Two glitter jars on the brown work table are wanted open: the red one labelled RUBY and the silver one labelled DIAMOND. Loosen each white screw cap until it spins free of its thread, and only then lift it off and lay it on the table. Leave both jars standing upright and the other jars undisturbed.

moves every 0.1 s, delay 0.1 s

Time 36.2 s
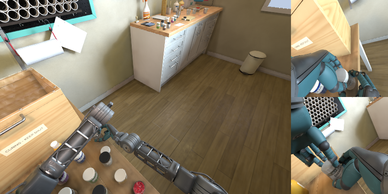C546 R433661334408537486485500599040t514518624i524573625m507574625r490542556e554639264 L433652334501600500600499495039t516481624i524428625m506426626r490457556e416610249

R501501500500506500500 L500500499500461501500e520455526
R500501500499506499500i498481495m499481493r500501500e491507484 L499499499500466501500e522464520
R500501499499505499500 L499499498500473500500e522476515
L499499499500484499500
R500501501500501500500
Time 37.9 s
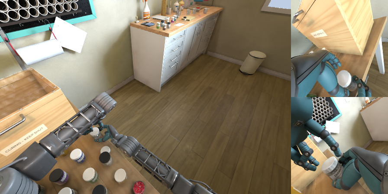C546 R433662334408537493492500600040t515518624i524573625m507573625r490543556e552642258 L433648334500600500599500517070t515497624i524412625m506412625r490460562e417589257

R498498501501490500500 L500501500499562499500t500498500
R499498502500490500500 L501500501500563499500
R496497499500490501500 L500499501500563499500r500500501
R497499500500491501500 L500500500500561500500
R494499496500492501500 L500500501500552500500e474495472
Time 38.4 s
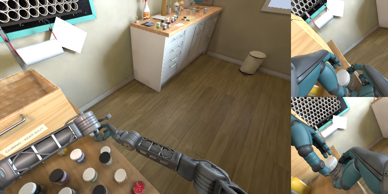C546 R432661333410537477476500597040t515518624i524573625m507573625r490543556e558629276 L433648333500600499561499420068t515494624i524412625m506411625r490460566e393586242

R495500497499493500500 L500499501501543499500
R501501501499494499500e483444527 L500499501500538499500
R509501510500496499500e485454518 L499500501500537499500
R509501510501496499500 L501499502500537499500
R503501502500495499500 L500500501500537499500
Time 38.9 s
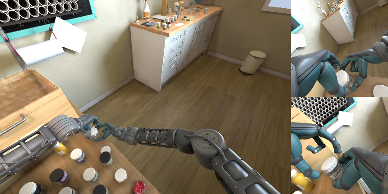C546 R432661334413536468466500594040t515518624i524573625m507573625r490543556e553602292 L433648333500600500486499401068t515494624i524412625m506411625r490460566e384584232

R498501498500494499500 L500500500500537500500
R498501499500494499500 L500500500500537500500
R500500501500494499500 L502500500500538500500
R500500501500494500500 L501500500500538500500e517520514
R499500501500493500500e489500496 L501500499500536500500
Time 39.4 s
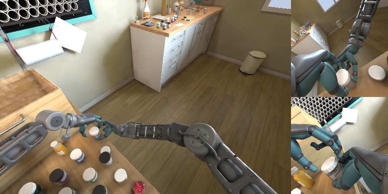C546 R433662335416538460457500590040t515518624i524573625m507573625r490543556e547596292 L433648334500600500429500429068t515494624i524412625m506411625r490460566e386588234

R499500500500492500500 L501501499500531500500
R499500500500493500500 L500500500500519500500
R499500500500495500500 L500500500500508500500
hold
R500501500500499500500
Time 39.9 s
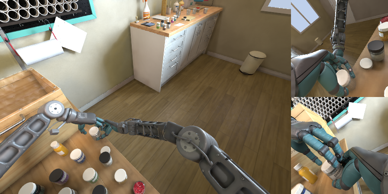C546 R433661335421537451447500585040t515518624i524573625m507573625r490543556e541596290 L434648333501600500406501465068t515494624i524412625m506411625r490460566e394592241

hold
hold
hold
hold
R500499499
hold
